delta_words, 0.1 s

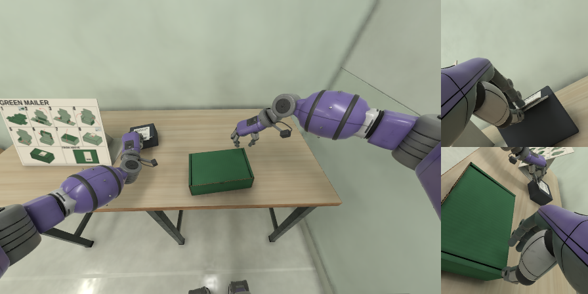R 97 428 421, 2 98 17, -99 0 11, 34, tips 15 22 124, 23 72 126, 6 71 126, -10 41 66. L -383 486 505, -25 64 72, 22 77 -61, 1, tips 15 -38 125, 24 -54 126, 7 -54 126, -10 -40 66. Base. Camera 571, 0 73 69, 100 0 0

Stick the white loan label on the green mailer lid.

R right 0 open 1t500500500i500500500m500500500r500500500 L down 1 tipaway 0 close 1t501486495i498507497m499508496r500500497 B500500500
